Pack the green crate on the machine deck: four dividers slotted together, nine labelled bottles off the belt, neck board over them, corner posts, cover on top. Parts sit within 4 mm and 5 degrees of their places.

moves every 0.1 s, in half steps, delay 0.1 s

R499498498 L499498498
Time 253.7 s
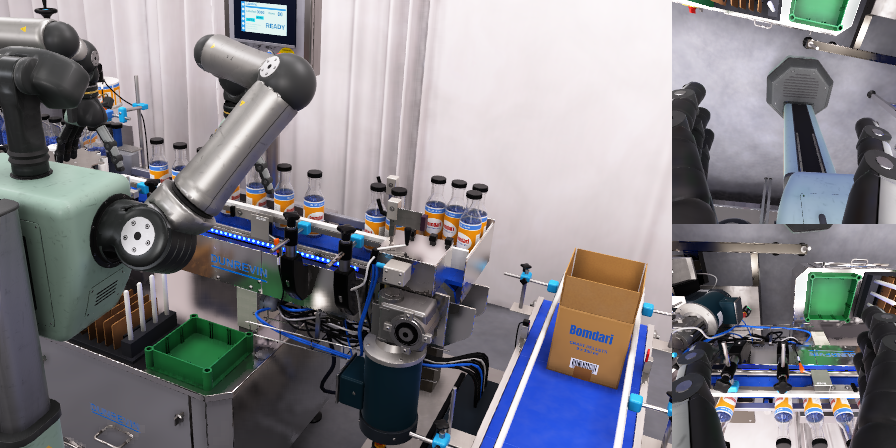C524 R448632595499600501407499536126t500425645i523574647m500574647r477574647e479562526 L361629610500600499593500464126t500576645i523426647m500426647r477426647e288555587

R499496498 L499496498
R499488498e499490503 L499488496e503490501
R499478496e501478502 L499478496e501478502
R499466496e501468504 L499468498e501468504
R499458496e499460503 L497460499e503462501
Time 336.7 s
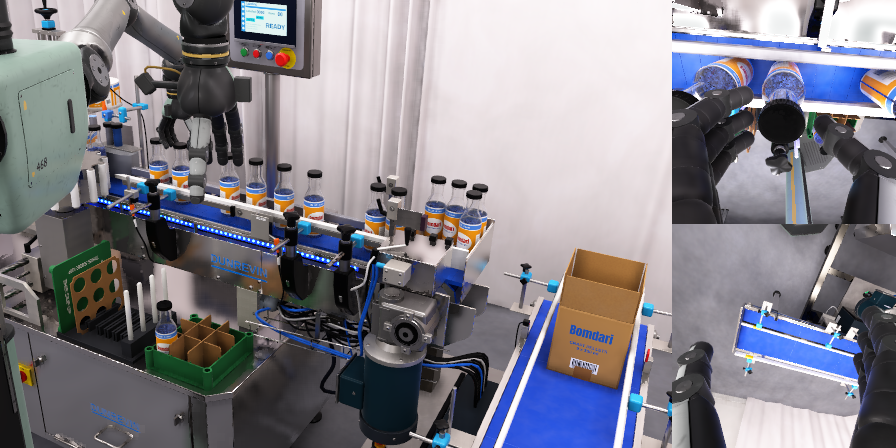C524 R457579462501600501506499600126t500425645i523574647m500574647r477574647e401510412 L384655732500600504589502455054t500537645i523465646m500465647r477465646e367550658

hold
Lt500496500i500503500m500504500r500503500
Lt500495500i500505500m500505500r500505500
Lt500495500m500505500
Lt500495500i500505500m500505500r500505500
Lt500495500i500505500m500505500r500505500
Lt500495500i500505500m500506500r500505500
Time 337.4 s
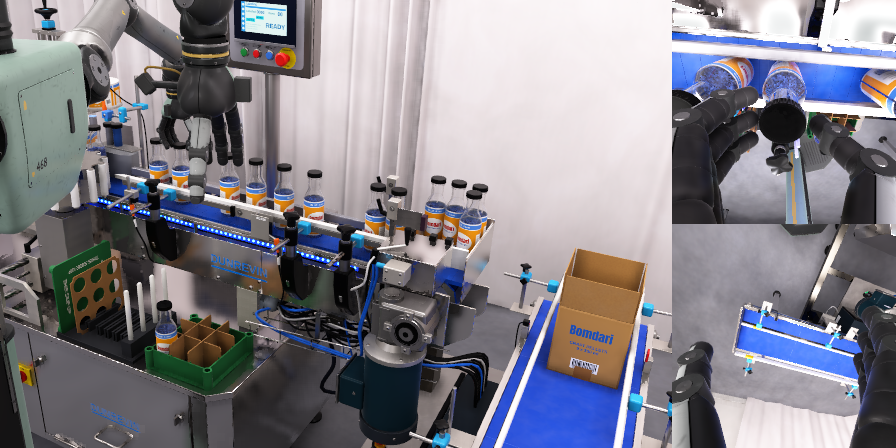C524 R457579462501600501506499600126t500425645i523574647m500574647r477574647e401510412 L384655732500600504589502455044t500532645i523470646m500470647r477470647e367549658

Lt500495500i500505500m500506500r500505500
Lt500495500i500505500m500501500r500505500
Lt500500499i500504500r500505500
Li500504500r500505500
Lt500501500i500504500r500505500
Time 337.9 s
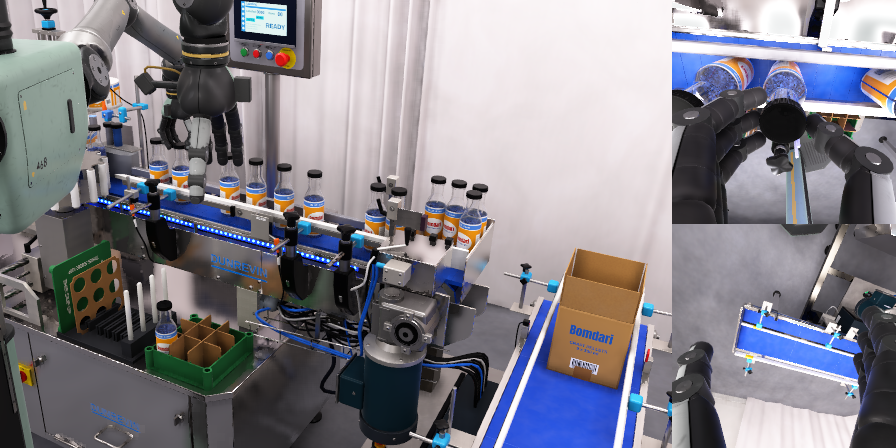C524 R457579462501600501506499600126t500425645i523574647m500574647r477574647e401510412 L384655732500600504589502455038t500528645i523477646m500472647r477477646e367549658

Li500504500r500505500
Li500504500r500505500
Li500504500r500505500
Li500504500r500505500
Li500504500r500505500
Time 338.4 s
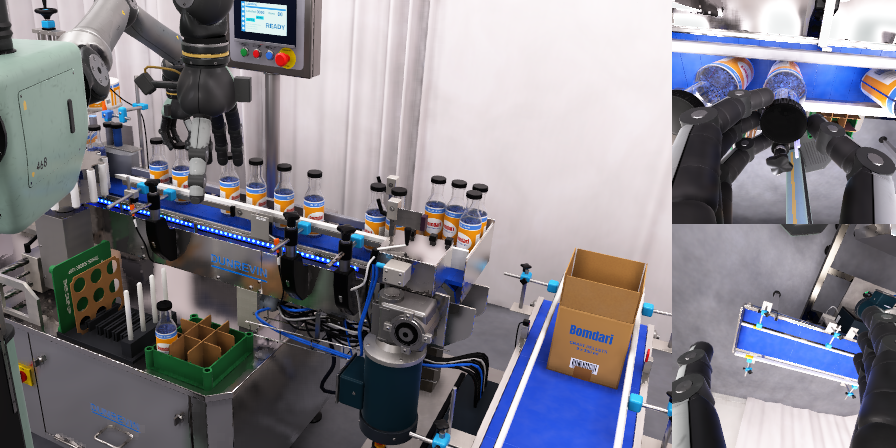C524 R457579462501600501506499600126t500425645i523574647m500574647r477574647e401510412 L384655732500600504589502455039t500529645i523483646m500473647r477484647e367549658

Li500505500r500505500
Lt500498500i500500499r500501500
Lt500489497i500503498m500506498r500504498
Lt500480493i500508497m500511497r500508496
Lt500474490i500512496m500514496r500512495
Lt500476491
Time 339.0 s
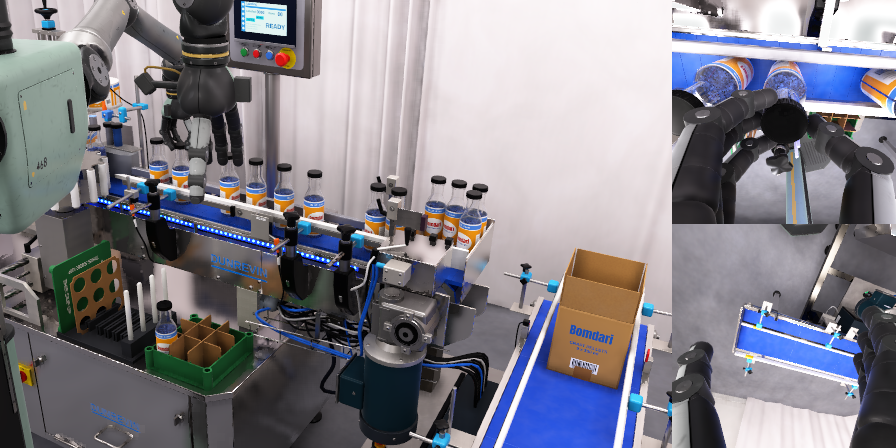C524 R457579462501600501506499600126t500425645i523574647m500574647r477574647e401510412 L384655732500600504589502455035t500527645i523486646m500474647r477488646e367550658

Li500512495m500515496r500512495
hold
Lr500510496
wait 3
L497486497e498502501
L499468496e495492497
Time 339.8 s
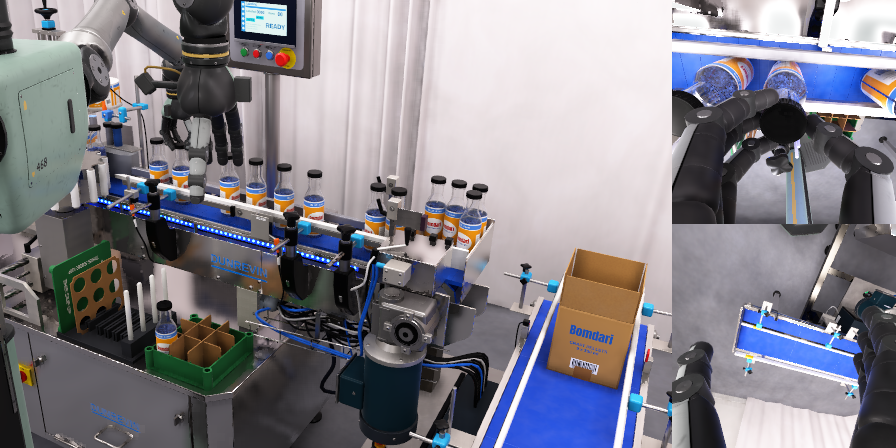C524 R457579462501600501506499600126t500425645i523574647m500574647r477574647e401510412 L384655732500600504589502455034t500526644i523486646m500474647r477490646e367550658

L497444497
L497418497
L506414479
L522434451501500502500
L532462424
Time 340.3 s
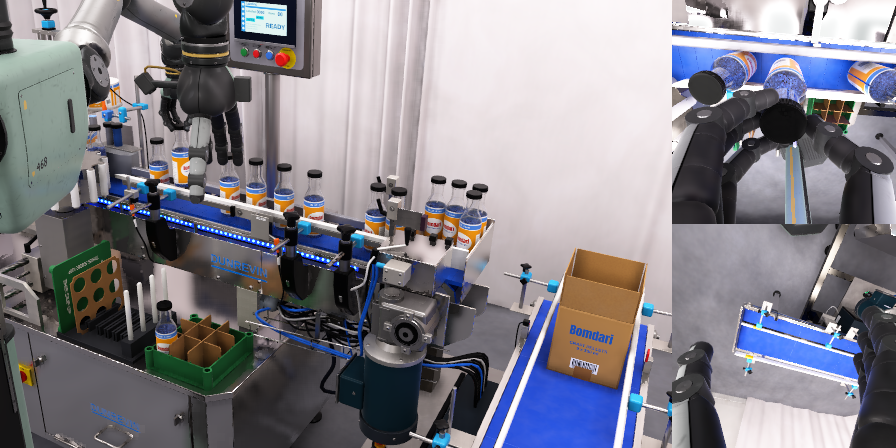C524 R457579462501600501506499600126t500425645i523574647m500574647r477574647e401510412 L386638729500600505589502455034t500526644i523486646m500474647r477490646e365540654

L534482406499500503500
L531494397
L529498396
L529500396e464480480
L530508395e470488485
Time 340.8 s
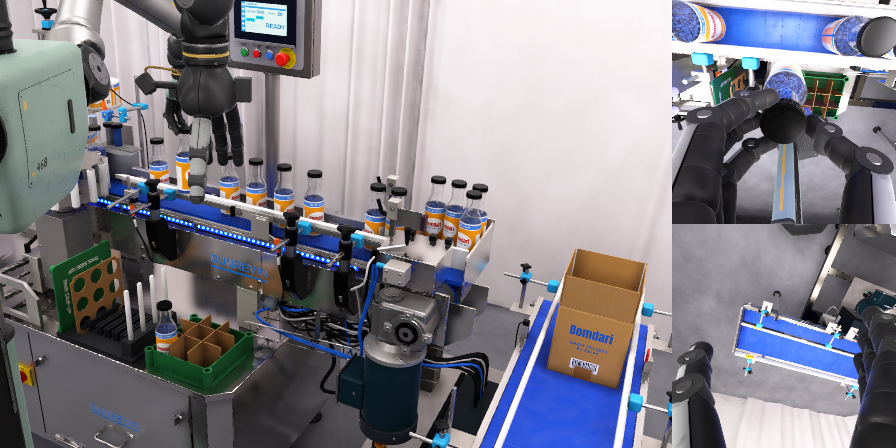C524 R457579462501600501506499600126t500425645i523574647m500574647r477574647e401510412 L395636703498600505589504455034t500526644i523486646m500474647r477490646e357526646

L532518399
L534528405
L535540408
L533550409
L527558415
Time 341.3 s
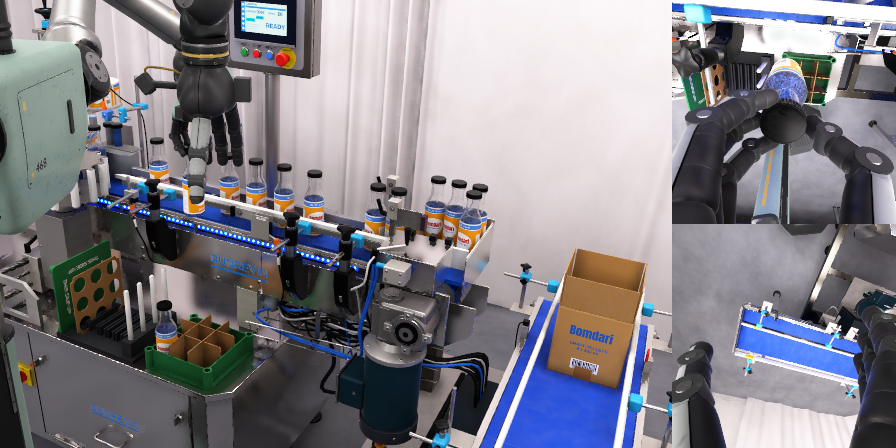C524 R457579462501600501506499600126t500425645i523574647m500574647r477574647e401510412 L405644677498600504589504455034t500526644i523486646m500474647r477490646e353526644

L518568422
L510576429
L506582435
L505586437
L505588437
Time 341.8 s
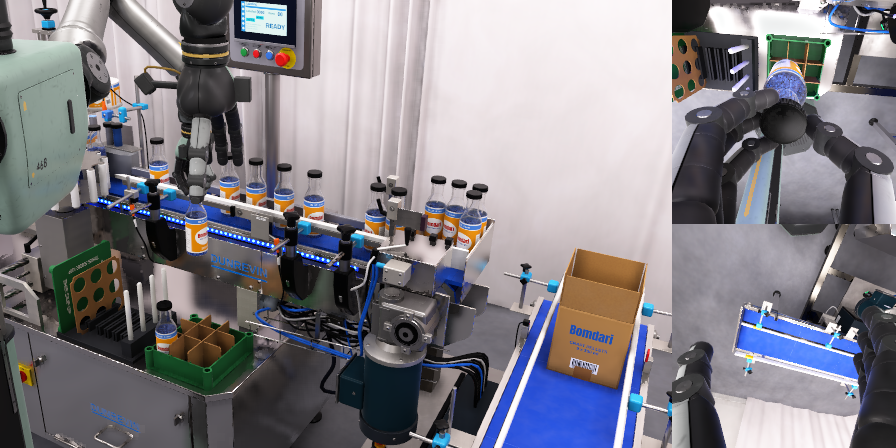C524 R457579462501600501506499600126t500425645i523574647m500574647r477574647e401510412 L410665658498600504589504455034t500526644i523486646m500474647r477490646e359536652

L503588438
L501586439
L494586439
L484584438
L476580441
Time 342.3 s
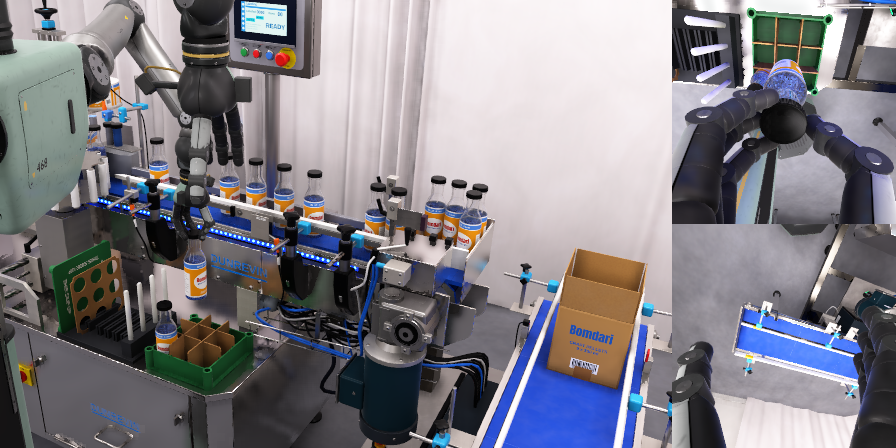C524 R457579462501600501506499600126t500425645i523574647m500574647r477574647e401510412 L410690641498600504589503455034t500526644i523486646m500474647r477490646e370556659

L472576446503500501500
L479574456504500505500
L494570468505500509500
L504558482506500511500
L507540489505500509500
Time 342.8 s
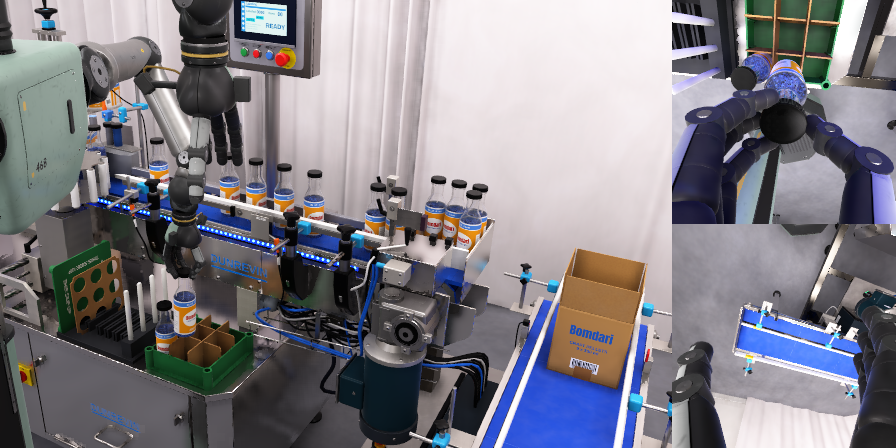C524 R457579462501600501506499600126t500425645i523574647m500574647r477574647e401510412 L406712630493600506589509456034t500526644i523486646m500474647r477490646e379578661

L504522492
hold
L497498497
hold
hold
